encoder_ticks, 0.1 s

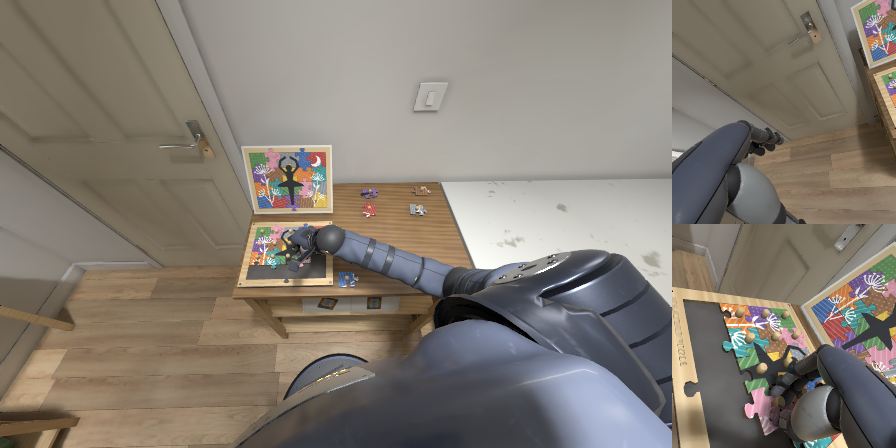R joints 14 27 -42 105 12 -61 30, 486 -94 39, 3 5 -100, 95 31 4, 7, tips 15 36 125, 24 59 126, 6 57 126, -10 40 65, -21 39 58. L joints 48 117 -36 143 89 -55 42, 351 356 385, 0 0 -100, -100 0 0, 96, tips 15 12 123, 21 -106 124, 4 -106 125, -13 -107 122, -28 -104 102. Torso joints 796. Base. Head -26 54. Camera 116 -32 698, 53 -26 -81, -44 -90 0
2209,2351,1568,3245,2190,1356,2393,7,15,36,125,24,59,126,6,57,126,-10,40,65,-21,39,58,2595,3379,1635,3671,3057,1423,2523,96,15,12,123,21,-106,124,4,-106,125,-13,-107,122,-28,-104,102,796,0,0,2048,1754,2662

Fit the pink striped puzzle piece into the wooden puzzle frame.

2205,2352,1568,3246,2182,1360,2394,5,15,38,124,24,59,126,6,56,125,-10,40,65,-21,39,58,2595,3379,1634,3671,3057,1423,2523,96,15,12,123,21,-106,124,4,-106,125,-13,-107,122,-28,-104,102,796,0,0,2048,1754,2662
